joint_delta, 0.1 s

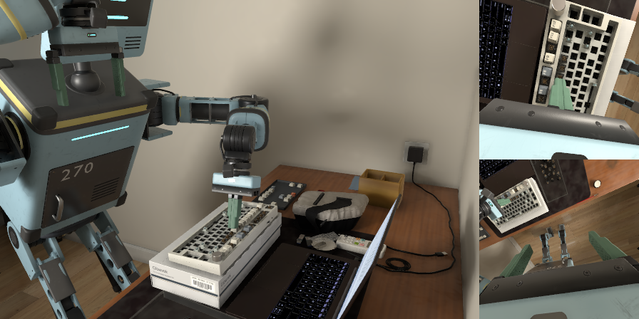R joints 157 32 -78 95 -53 116 -105, 401 -149 1215, 1 0 -100, 0 -100 0, 110. L joints 118 38 -90 104 -91 71 -14, 527 103 873, 10 -29 -95, -98 -18 -5, 0. Torso joints 358. Base. Camera 1073 -561 1319, -59 75 -31, 79 61 -2

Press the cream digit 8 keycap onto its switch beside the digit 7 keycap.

R500499500500500500500500 L512513510512513513499501 B500500500
